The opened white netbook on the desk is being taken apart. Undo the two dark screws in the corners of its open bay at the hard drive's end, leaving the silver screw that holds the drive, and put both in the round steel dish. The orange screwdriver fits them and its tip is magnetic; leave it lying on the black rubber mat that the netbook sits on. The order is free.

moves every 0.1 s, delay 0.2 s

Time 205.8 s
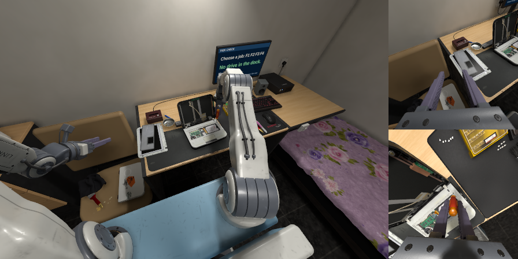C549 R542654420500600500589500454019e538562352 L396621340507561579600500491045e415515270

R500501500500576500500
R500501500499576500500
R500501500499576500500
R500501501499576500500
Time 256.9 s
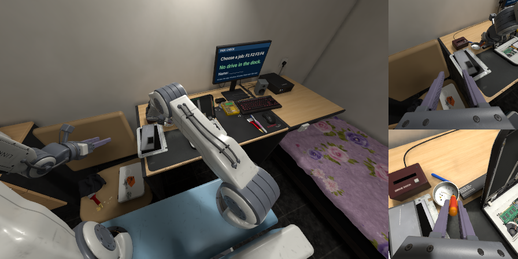C549 R456664411514582556597500475019e483562333 L396621340507561579600500491045e415515270

R499500497495500501500
R500500498495500501500
R500498498494500502500
R500493498494500502500
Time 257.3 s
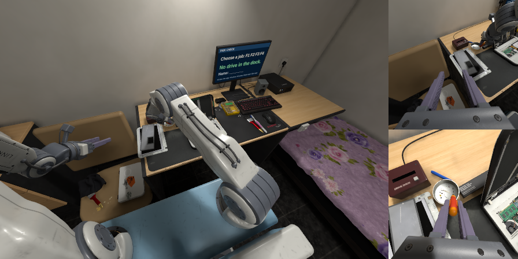C549 R456664410513585552597500475019e483562334 L396621340507561579600500491045e415515270

R499488497
R499485497
R499485497
R500489498499500500500
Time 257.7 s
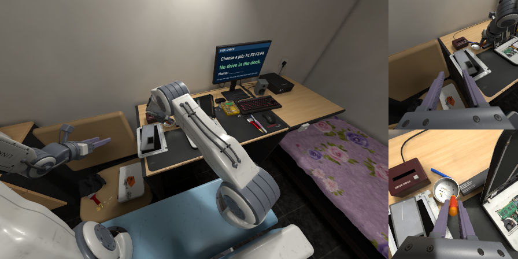C549 R456663409511588547597501475019e485561335 L396621340507561579600500491045e415515270

hold
hold
R500499500
hold
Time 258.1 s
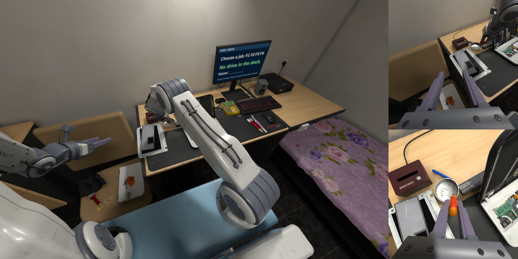C549 R456659408511588545597500475019e485558334 L396621340507561579600500491045e415515270

hold
R499495498500500500507
R499490496
R500482491502500499500
R502479486504501498500
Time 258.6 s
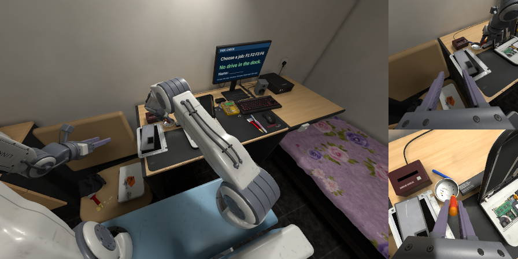C549 R456658408511588545597500475019e485558334 L396621340507561579600500491045e415515270

R506481480508502497500
R511488475512503496500
R516498470516504494500
R519506468519505493500
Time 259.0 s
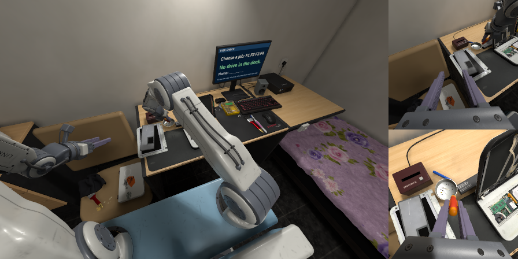C549 R456653405513587548597500475019e485552330 L396621340507561579600500491045e415515270

R521512467521505493500
R522515468523505493500
R522517469523505493500
R521517471523505493500
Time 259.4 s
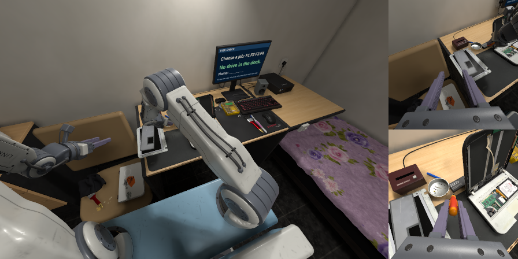C549 R463654394522573564595498469019e479549323 L396621340507561579600500491045e415515270

R520517472523505493500
R519518474521505494500
R516521474518504494500
R512525475515504495500
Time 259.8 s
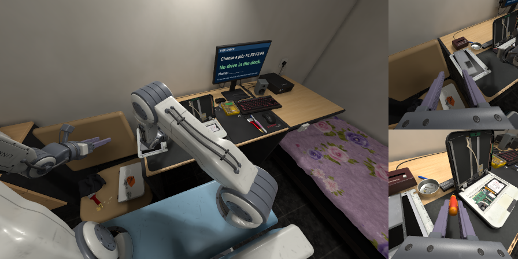C549 R470660385531554578593498464019e470559318 L396621340507561579600500491045e415515270

R506529476511503497500
R500531478507502498500
R497531482
R496528486
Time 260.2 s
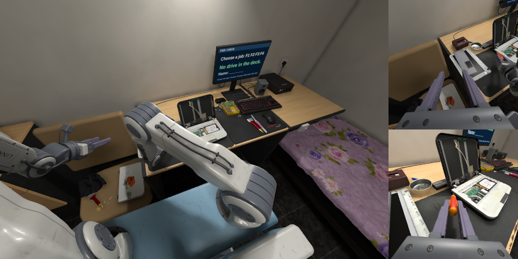C549 R473666378537540584592500460019e465570315 L396621340507562579600500491045e415515270

R497524490
R497519494
R498514496
R499510497
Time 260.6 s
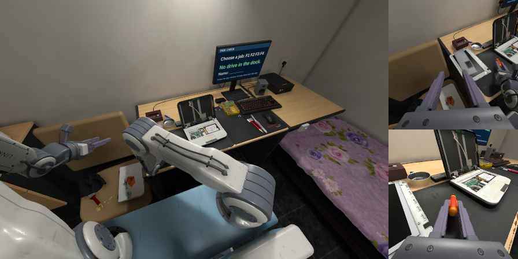C549 R472675373538537585591500459019e461580312 L396621340507561579600500491045e415515270

hold
hold
R500502499
hold
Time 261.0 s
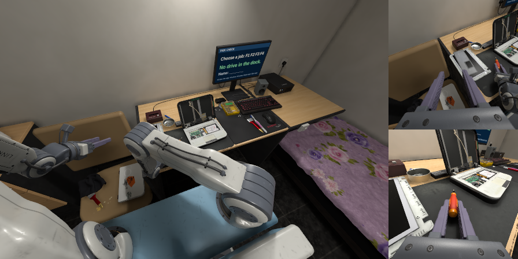C549 R472679372538536585591500459019e461584311 L396621340507561579600500491045e415515270

hold
R500500500500500500500
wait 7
R500500500500500500523
hold
hold
hold
R500499500
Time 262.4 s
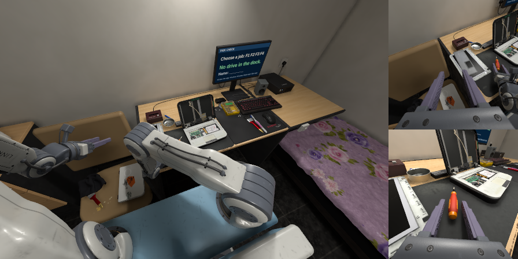C549 R472679372538536585591500459042e461584311 L396621340507561579600500491045e415515270

R499497499499500500500
R499493497498500501500
R497483494497500501500
R497472491496500502513
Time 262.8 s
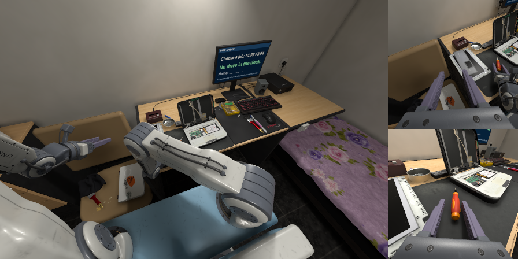C549 R472679372538536585591500459042e461584311 L396621340507561579600500491045e415515270

R495460489493500503500
R495453488490500505500
R495450488487500506500
R496453489486500506500
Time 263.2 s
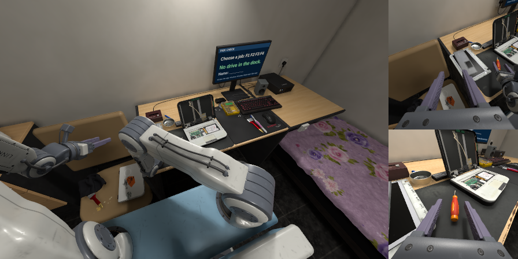C549 R471672370537540584591500460055e461574309 L396621340507561579600500491045e415515270

R497462491488500505500
R498474494492500503500
R499485496495500502500
hold
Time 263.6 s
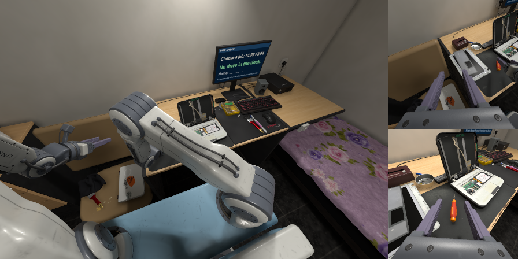C549 R469657366534554577592500460055e467552307 L396621340507561579600500491045e415515270

hold
hold
hold
hold
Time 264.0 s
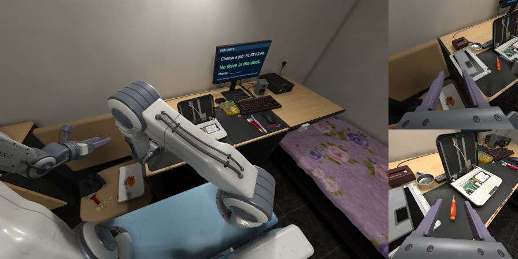C549 R469653365533558575592500460055e469547307 L396621340507561579600500491045e415515270

hold
hold
hold
hold
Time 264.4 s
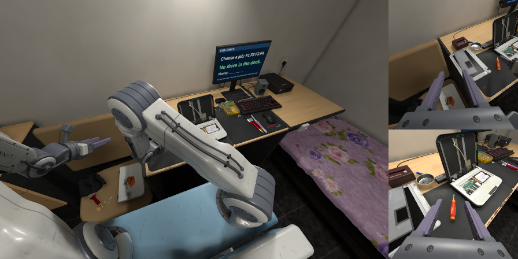C549 R469653365533558575592500460055e469547307 L396621340507561579600500491045e415515270

hold
hold
hold
hold
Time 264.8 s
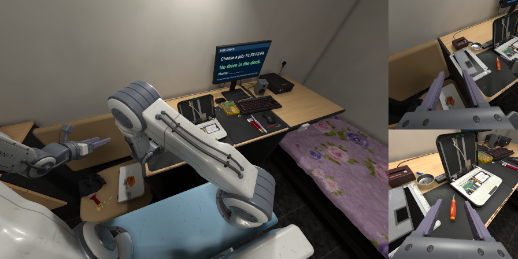C549 R469653365533558575592500460055e469547307 L396621340507561579600500491045e415515270

done
